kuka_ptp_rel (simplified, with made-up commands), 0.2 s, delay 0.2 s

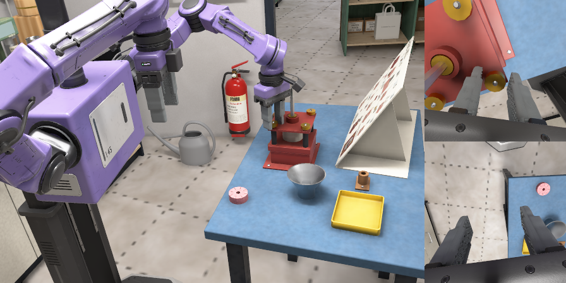R joints 154 45 71 110 95 129 -163, 340 -152 368, 0 0 -100, 0 100 0, 66. L joints 129 44 52 101 -37 -93 -148, 509 214 141, 0 0 -100, -66 -75 0, 36. Torso joints 667. Base. Camera 634 -855 710, -24 83 -50, 97 22 -11

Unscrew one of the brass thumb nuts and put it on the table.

R: PTP_REL {A1 -0.03, A2 -0.07, A3 0.01, A4 -0.05, A5 0.01, A6 -0.01, A7 0.02}
L: PTP_REL {A1 0.03, A2 0.00, A3 -0.07, A4 -0.02, A5 0.02, A6 0.05, A7 -0.08}
